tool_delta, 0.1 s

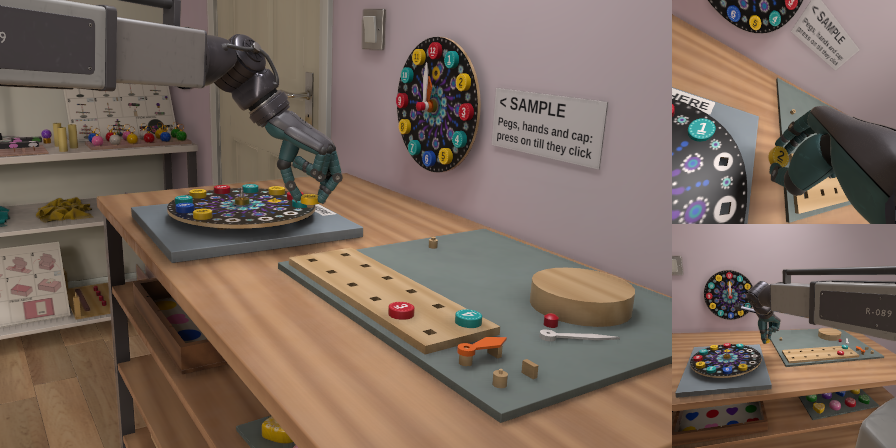R -37 258 1077, 0 100 -2, 100 0 3, 23, tips 15 29 121, 24 67 123, 6 67 122, -8 28 64, -17 31 57. Base. Camera 350, 1 27 96, 100 -2 0

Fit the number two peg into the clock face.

R542477507499502465485t502517495i498491498m499491497r500500500l500500501 B500500500
